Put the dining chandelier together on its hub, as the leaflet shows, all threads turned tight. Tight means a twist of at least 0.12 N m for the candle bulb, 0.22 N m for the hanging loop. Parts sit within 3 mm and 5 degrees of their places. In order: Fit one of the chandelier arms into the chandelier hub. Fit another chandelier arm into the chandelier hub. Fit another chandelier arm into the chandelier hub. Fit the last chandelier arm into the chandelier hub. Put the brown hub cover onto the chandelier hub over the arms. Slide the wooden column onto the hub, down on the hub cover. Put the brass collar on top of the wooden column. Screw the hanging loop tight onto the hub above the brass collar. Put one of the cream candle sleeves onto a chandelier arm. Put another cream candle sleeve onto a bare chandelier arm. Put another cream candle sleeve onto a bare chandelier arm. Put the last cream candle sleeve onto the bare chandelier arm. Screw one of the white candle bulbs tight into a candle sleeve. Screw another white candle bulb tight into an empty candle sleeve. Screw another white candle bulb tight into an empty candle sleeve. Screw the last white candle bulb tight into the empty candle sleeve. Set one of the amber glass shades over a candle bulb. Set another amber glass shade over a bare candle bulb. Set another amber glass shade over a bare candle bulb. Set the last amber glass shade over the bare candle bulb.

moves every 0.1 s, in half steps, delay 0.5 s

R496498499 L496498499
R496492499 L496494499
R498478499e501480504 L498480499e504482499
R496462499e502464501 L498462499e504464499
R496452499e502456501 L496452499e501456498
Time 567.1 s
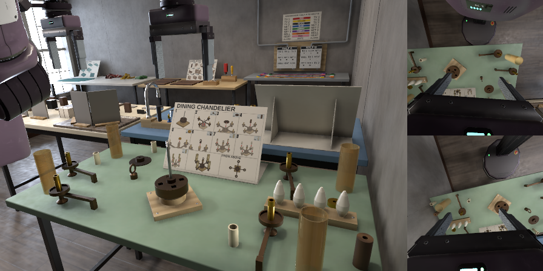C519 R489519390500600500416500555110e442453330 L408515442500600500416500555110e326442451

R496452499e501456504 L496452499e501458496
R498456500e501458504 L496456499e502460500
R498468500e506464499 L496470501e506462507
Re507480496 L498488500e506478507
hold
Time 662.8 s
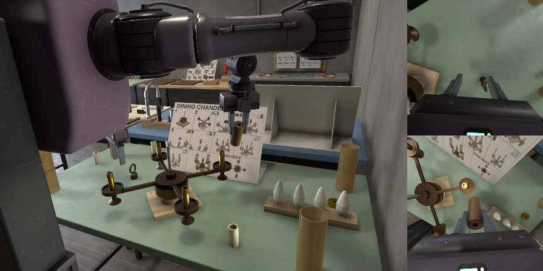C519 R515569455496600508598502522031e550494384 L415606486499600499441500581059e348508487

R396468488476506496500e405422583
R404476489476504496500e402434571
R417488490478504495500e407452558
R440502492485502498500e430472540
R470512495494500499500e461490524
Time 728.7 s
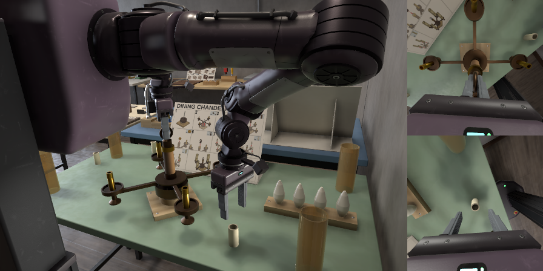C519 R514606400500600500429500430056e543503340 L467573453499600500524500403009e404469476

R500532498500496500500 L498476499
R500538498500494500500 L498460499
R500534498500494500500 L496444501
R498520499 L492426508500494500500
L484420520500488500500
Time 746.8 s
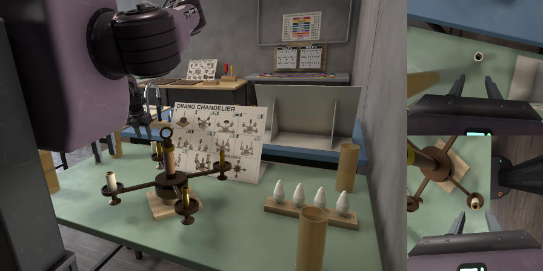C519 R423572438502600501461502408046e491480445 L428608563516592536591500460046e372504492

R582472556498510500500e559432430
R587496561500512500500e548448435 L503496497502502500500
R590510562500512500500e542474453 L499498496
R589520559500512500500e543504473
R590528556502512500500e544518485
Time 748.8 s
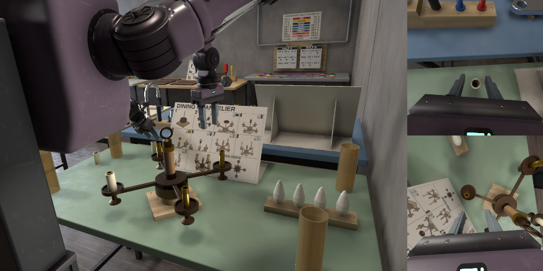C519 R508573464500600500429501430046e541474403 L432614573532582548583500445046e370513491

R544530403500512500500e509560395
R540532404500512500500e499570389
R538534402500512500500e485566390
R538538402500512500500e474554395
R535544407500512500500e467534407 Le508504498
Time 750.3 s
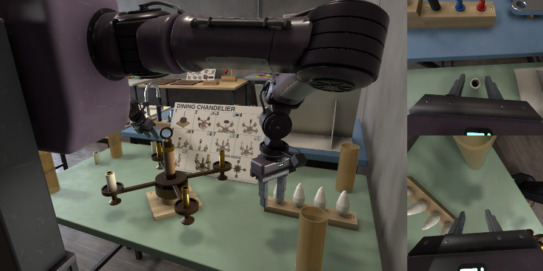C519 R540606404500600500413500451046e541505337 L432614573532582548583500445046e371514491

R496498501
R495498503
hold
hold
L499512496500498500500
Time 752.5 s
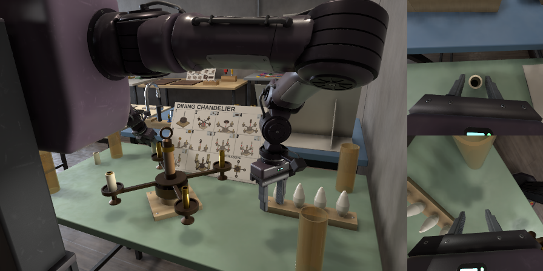C519 R540607405500600500413500451046e541505338 L433625573531582548584501445038e377523488

L498460499
L497440497
L500424490500504498500
L503410479498510499500
L511408462498514500500e451442502
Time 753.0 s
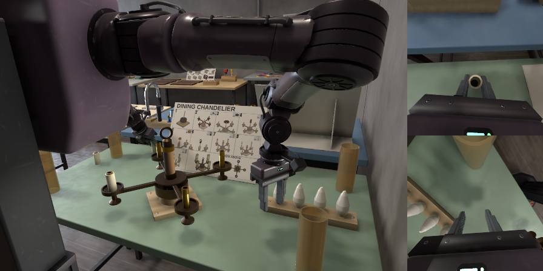C519 R540607405500600500413500451046e541505338 L433623573531582548584500445026e375521489

L517414444500518500500e451452500
L524424428500520500500
L526436415500522500500
L528448406498524500500
L530456404498524500500
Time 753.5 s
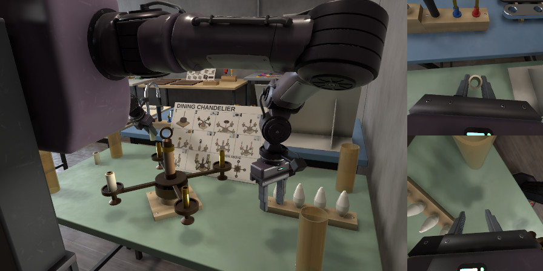C519 R540606405500600500413500451046e541505338 L434603568534582546580500440026e364506491

L532460404500524500500
L531460402500524500500
L531460402500522500500
L529460402498522500500e495476495
L529460400498524500500e499476496
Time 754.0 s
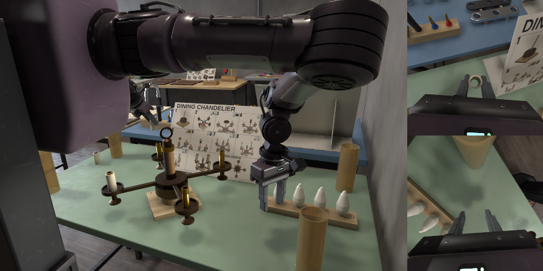C519 R540606404500600500413500451046e541505338 L442586546543582538566500425026e352495489

L529458402500524500500e503476497
L529458402500524500500e508476498
L529458402500524500500e514476499
L529460400500522500500
L529460402498522500500
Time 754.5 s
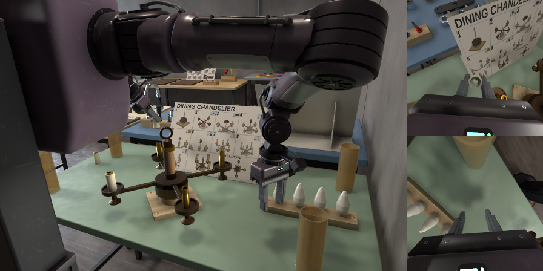C519 R540606405500600500413500451046e542504338 L452574516550582527546501411026e348489487

L529458402498524500500
L529458402500524500500
L528458403500522500500e537470499
L527460401500522500500e541466498
L529458400500524498500e545470497
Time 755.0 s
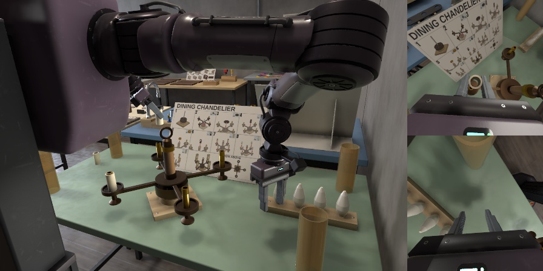C519 R540607404500600500413500451046e542505338 L460564492554582517528501404026e351482486

L529458402500524498500e548468494
L528458403500524500500e552470493
L527458401500524500500e555472490
L527460401500522500500e559470488
L527460401500522500500e560470483
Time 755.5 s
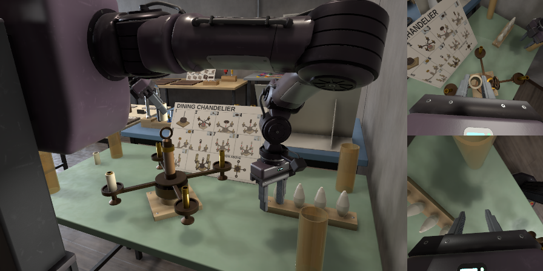C519 R540606404500600500413500451046e542505338 L469552462557582503504501400026e361474486

L527458401498524500500e559472479
L527460401498524500500
L527474401500522498500
L527494401500520498500
L523528416500518500500
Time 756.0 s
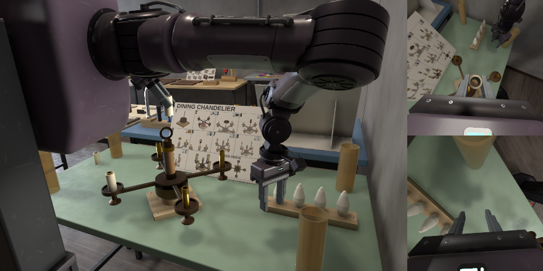C519 R540607404500600500413500451046e542505338 L476542438556583492485501401026e377465482

L515566443500514500500
L505592470500510498500e557540498
L499602488e547548505
L496604499e542552504
L496604499
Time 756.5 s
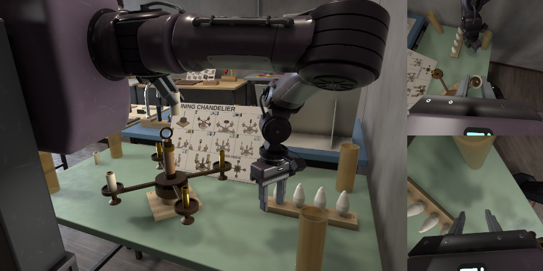C519 R540606404500600500413500451046e542505338 L484539412553583481465501406026e396461475

L496594499
L496580499
L496562499
L496540501
L496522499
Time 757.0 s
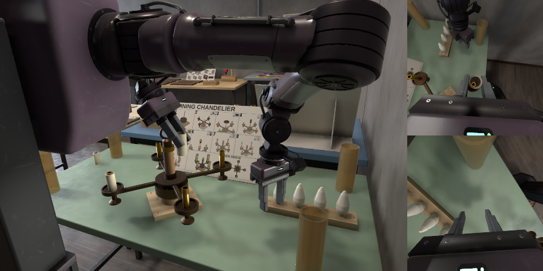C519 R540606405500600500413500451046e542505338 L485567408552582478461501408026e409474476

L498512500
L498506499
hold
L496500499
hold
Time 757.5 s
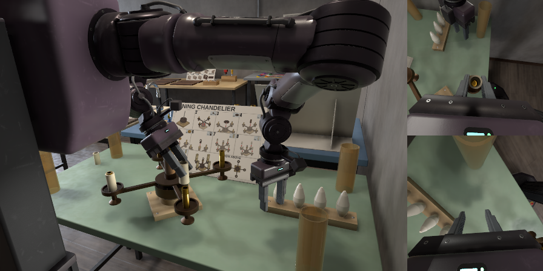C519 R540607405500600500413500451046e542505338 L485582408552582479461501408026e414484476

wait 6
L498502500
L500506500
L500508498
L498508499
L498508499
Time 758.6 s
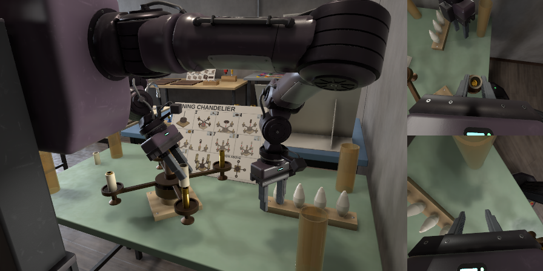C519 R540607404500600500413500451046e542505338 L485583408552582479461501408026e414484476

L498506499
L498506499
L498508500
L498508500
hold
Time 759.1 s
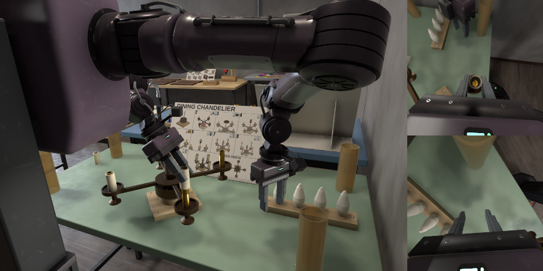C519 R540607405500600500413500451046e542505338 L485586408552582479461501408026e415486476

hold
L498500499
L498510499
L496520499
L496530499e503532503
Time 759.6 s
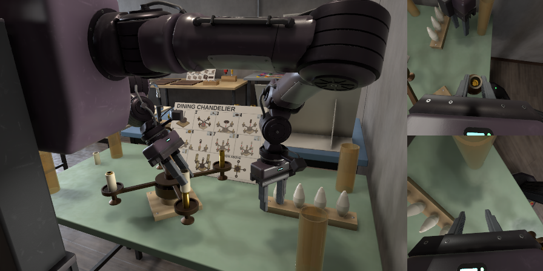C519 R540607405500600500413500451046e542505338 L486588408552582479461501408026e415487476

L498536499e498550509
L498538500e489562513
L496536501e486560512
L496526501e493538504
L498514499
L500508498
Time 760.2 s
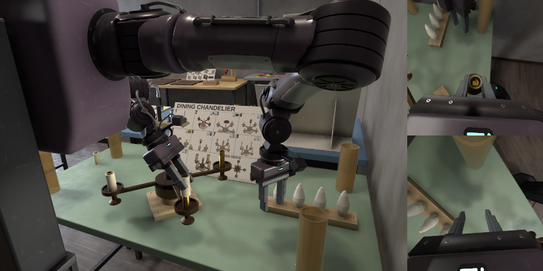C519 R540607404500600500413500451046e542505338 L485593408552582479461501408026e416494477

L498506499
L496504499
hold
hold
L498498499
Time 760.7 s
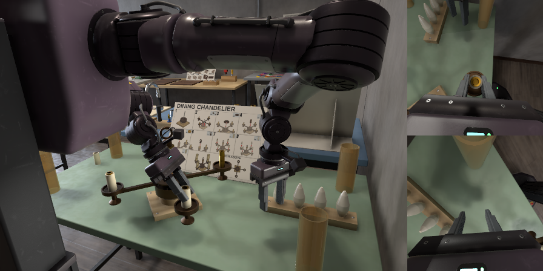C519 R540607405500600500413500451046e542505338 L485600409553582479461501408026e414503478

hold
hold
hold
L498500499500500500520
hold
hold
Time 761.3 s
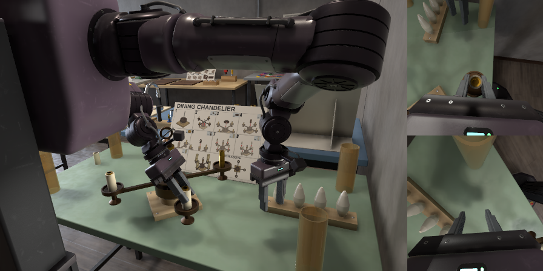C519 R540607404500600500413500451046e542505338 L486601409553582479461501408026e414503478

hold
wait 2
R498498499500502500500
R500484498502506501500 L496492501
R501464496502514501500 L496482499
R505450486504528501500e480496468 L498464499
